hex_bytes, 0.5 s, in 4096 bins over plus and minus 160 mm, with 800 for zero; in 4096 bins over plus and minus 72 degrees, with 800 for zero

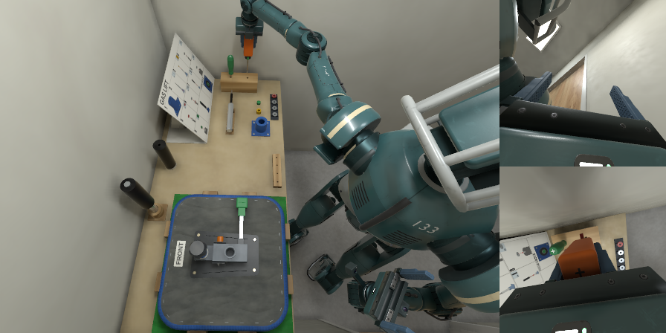R 13 707 972, -2 98 22, 100 2 0, 42. L 348 543 -22, 11 -99 -5, -59 -2 -81, 110. Base. Camera 964, 2 89 45, 100 -3 0

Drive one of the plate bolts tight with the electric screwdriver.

30769C5A48677FD648B57800800800800800800000800800800
